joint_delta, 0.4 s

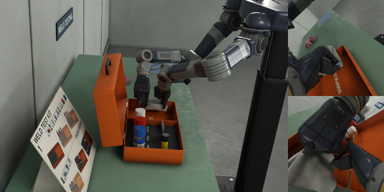R joints -18 47 -12 49 42 -78 -64, 525 106 75, 0 0 -100, 0 100 0, 0, tips 15 38 125, 22 51 125, 6 50 126, -10 43 56, -22 42 51. L joints 46 78 -115 90 113 -42 -63, 425 103 75, 0 0 -100, 0 100 0, 0, tips 13 -35 125, 19 -50 125, 7 -49 126, -10 -42 56, -22 -42 51. Torso joints 636. Base. Camera 573 1751 837, -2 -92 -40, -100 0 7

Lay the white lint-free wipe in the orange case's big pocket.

R470514502418506565476501t503528488i499489495m499487493r500500500l500500500 L529456489464492488440500t504470487i501514494m498514492r500500500l501501501 B500500500
